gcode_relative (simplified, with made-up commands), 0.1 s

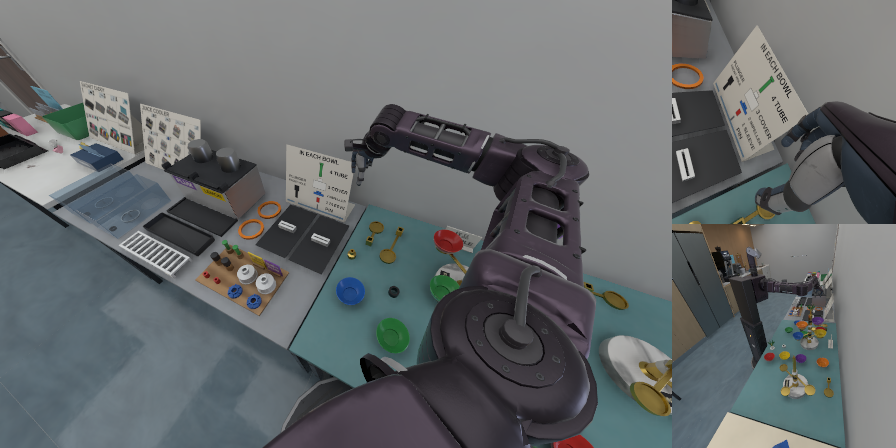R 505 -398 314, -1 15 -99, 90 -43 -7, 32, tips 13 9 105, 13 71 105, 5 37 62, -8 34 55, -18 32 50. Base. Head -36 49. Camera 114 -49 709, 53 -38 -76, -58 -81 0

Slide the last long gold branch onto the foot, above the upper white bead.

G91 G1 X-6.8 Y-15.2 Z-22.0 A-0.9 B0.8 C-3.3 S25.3
M100 (little) -0.4 0.9 0.2
